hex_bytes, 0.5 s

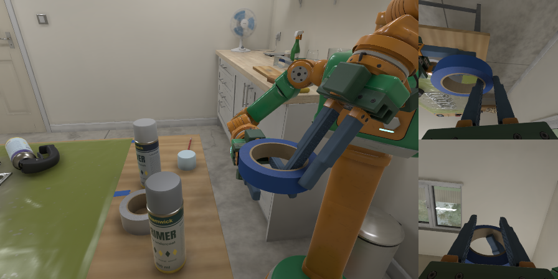R 99 230 291, 10 1 -99, 100 0 10, 45. L 119 174 255, -51 84 -20, 36 0 -93, 19. Camera 1199, 0 45 89, 100 -1 0

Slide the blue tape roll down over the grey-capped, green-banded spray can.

7A181381C800800800004800800800800800800FFF
